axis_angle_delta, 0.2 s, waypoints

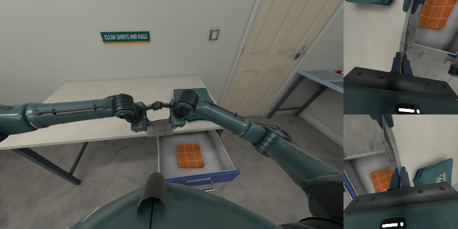R 499 -52 980, 46 22 -86, 88 0 47, 4. L 495 60 979, 45 -21 -87, -89 1 -46, 4. Base. Head -7 43. Camera 111 -10 1381, 73 -9 -68, -12 -99 0

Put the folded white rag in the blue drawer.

right position: 0.0 0.0 0.0; rotation: -0.17 0.97 -0.18 0.1; gripper: 0.0
left position: 0.0 0.0 0.0; rotation: 0.43 0.89 0.12 0.1; gripper: 0.1
base: -0.5 -3.3 0.0
